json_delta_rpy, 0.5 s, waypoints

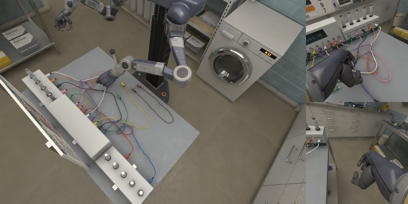R 441 -399 131, 24 35 -91, 82 -57 0, 10, tips 17 29 107, 17 65 108, 7 44 74, -10 41 66, -21 39 60. L 490 39 68, -7 -41 -91, -99 16 0, 14, tips 17 -26 106, 17 -67 108, 6 -43 74, -10 -40 66, -22 -39 60. Base. Camera 808 624 982, -41 -26 -88, -67 73 10

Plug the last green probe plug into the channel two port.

{"right": {"position": {"x": -0.1, "y": 1.8, "z": 0.8}, "grip": 0.11, "thumb": {"thumb_x": -0.5, "thumb_y": -0.4, "thumb_z": -0.2}, "index": {"index_x": 0.2, "index_y": -0.1, "index_z": -0.4}, "middle": {"middle_x": 0.0, "middle_y": 0.1, "middle_z": 0.2}, "ring": {"ring_x": 0.0, "ring_y": 0.0, "ring_z": -0.3}, "little": {"little_x": 0.2, "little_y": 0.0, "little_z": 0.0}}, "left": {"position": {"x": 0.1, "y": 1.7, "z": 0.0}, "thumb": {"thumb_x": 0.0, "thumb_y": -0.3, "thumb_z": -0.5}, "index": {"index_x": 0.0, "index_y": 0.1, "index_z": -0.1}, "middle": {"middle_x": 0.0, "middle_y": -0.6, "middle_z": -0.1}, "ring": {"ring_x": -0.1, "ring_y": 0.1, "ring_z": -0.4}, "little": {"little_x": 0.1, "little_y": 0.0, "little_z": 0.1}}, "base": {"forward": 3.2, "left": 124.7, "turn_left": 0.0}}
